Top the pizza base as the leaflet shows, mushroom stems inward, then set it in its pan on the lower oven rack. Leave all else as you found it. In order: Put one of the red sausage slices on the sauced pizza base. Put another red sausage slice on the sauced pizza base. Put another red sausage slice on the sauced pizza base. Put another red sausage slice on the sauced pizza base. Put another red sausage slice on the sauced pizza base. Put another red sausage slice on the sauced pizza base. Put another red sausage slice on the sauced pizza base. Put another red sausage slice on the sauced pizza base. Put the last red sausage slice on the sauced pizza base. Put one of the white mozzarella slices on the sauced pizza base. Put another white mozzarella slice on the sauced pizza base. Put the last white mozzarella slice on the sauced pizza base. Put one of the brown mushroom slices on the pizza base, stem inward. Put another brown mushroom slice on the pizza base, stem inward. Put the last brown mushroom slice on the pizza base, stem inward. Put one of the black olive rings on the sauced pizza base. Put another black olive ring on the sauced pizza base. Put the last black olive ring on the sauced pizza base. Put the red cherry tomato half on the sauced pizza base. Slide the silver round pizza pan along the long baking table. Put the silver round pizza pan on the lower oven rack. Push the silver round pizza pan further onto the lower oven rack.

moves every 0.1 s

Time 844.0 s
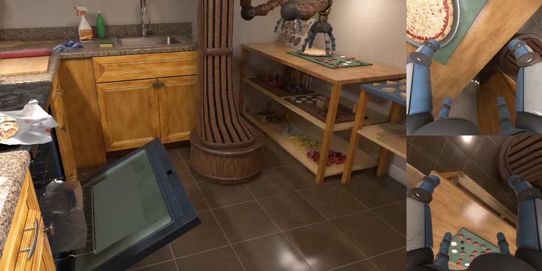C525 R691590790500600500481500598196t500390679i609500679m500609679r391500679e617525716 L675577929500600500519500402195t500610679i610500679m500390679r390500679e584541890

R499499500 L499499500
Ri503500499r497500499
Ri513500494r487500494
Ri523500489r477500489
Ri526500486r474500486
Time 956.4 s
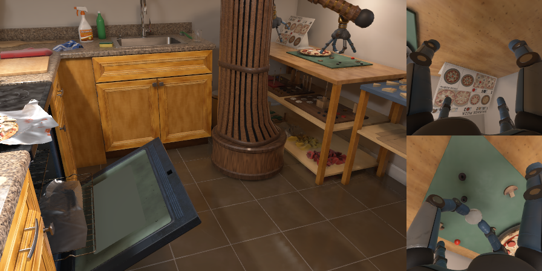C525 R756611870500600500483500599035t500472662i637500665m500526662r363500665e743539764 L670594999536581546409541499195t500610679i610500679m500390679r390500679e583602921

R485493551500490500500e518497550
R485495551500491500500e516496550
R485496550501491500500e512497550
R485498550501490499500e508498550
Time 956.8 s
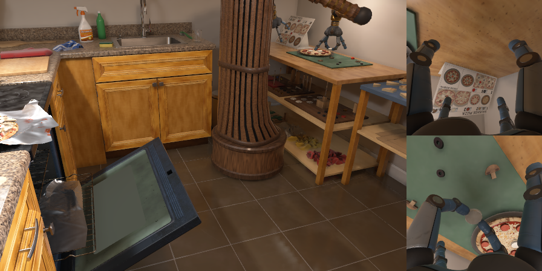C525 R751609893499600499469501595035t500472662i637500665m500526662r363500665e750538786 L670594999536581546409541499195t500610679i610500679m500390679r390500679e583603921

R485500550501490499500e506498551
R484502550501490500500e503499551
R485503551501490500500e500499551
R485507550501490499500e497499551
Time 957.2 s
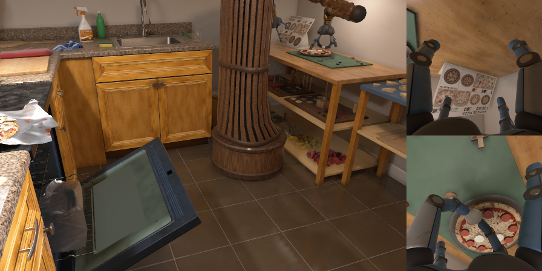C525 R745610916499600499454501589035t500472662i637500665m500526662r363500665e752537809 L670594999536581546409541499195t500610679i610500679m500390679r390500679e583602921

R485511547501490499500e494500549
R487514542501491500500
R490516534502492500500
R493518522502494498500
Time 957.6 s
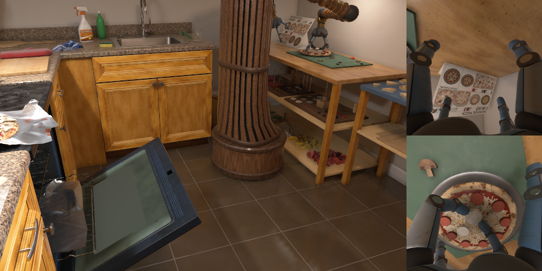C525 R740617933499600499443500582035t500472662i637500665m500526662r363500665e749537829 L670594999536581546409541499195t500610679i610500679m500390679r390500679e583602921

R496518511503497497500
R498514503503499497500
R499509500503499497500m500499500
R499505499
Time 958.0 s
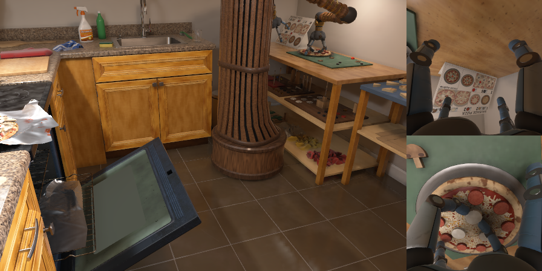C525 R739623935504600502440500580035t500472662i637500665m500526663r363500665e747540831 L670594999536581546409542499195t500610679i610500679m500390679r390500679e583602921

R499502499501500499500t500499500m500501500
R500500499t500498500m500501500
Rt500497500m500502500
Rt500497500m500503500
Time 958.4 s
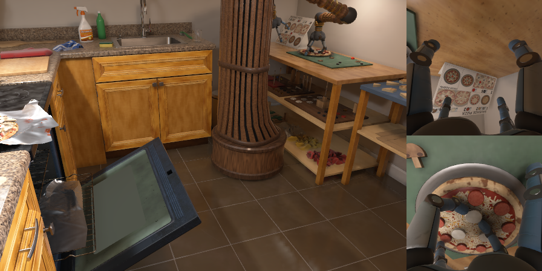C525 R740624936504600503441500580039t500469662i637500665m500528663r363500665e747541830 L670594999536581546409542499195t500610679i610500679m500390679r390500679e583602921

Rt500499500
hold
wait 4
R500500498
hold
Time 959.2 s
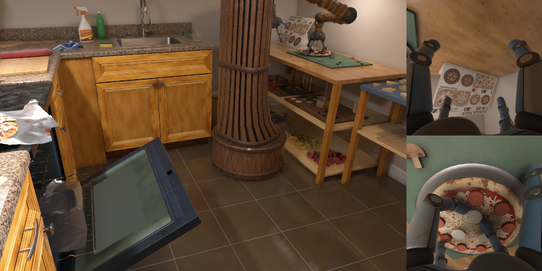C525 R740624935504600503441500580041t500469662i637500665m500530663r363500665e747541830 L670594999536581546409542499195t500610679i610500679m500390679r390500679e583602921

hold
hold
R500491500498500502500
R500483498497501504500e503490506
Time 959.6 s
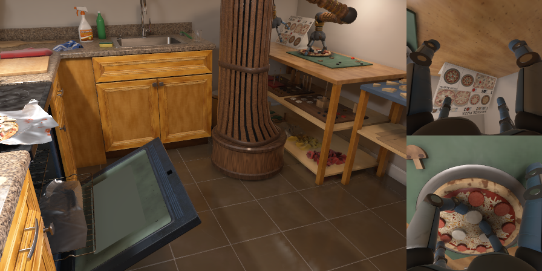C525 R740622935503600502441500580041t500469662i637500665m500530663r363500665e747540830 L670594999536581546409542499195t500610679i610500679m500390679r390500679e583603921

R498476487498506504500i503500498m500502500r498500498e506490493
R495473473499511502500i506500496r495500496e508494478
R494477461500514500500i506500495r493500494
R492487455500516500500t500499500i505500496r494500495
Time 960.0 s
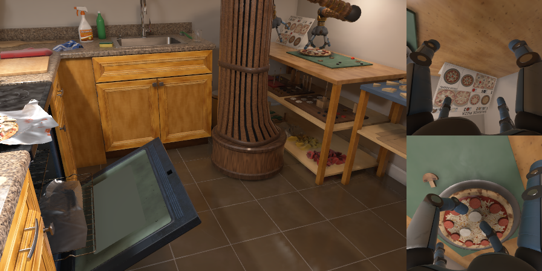C525 R738612925500600501453500588043t500469662i642500661m500531663r359500661e751538821 L670594999536581546409542499195t500610679i610500679m500390679r390500679e583603921

R492494452499517501500i505500496
R492498451499516501500r498500498
R491502451499516500500i502500498e496511456
R491503451499516500500r499500499e494509456
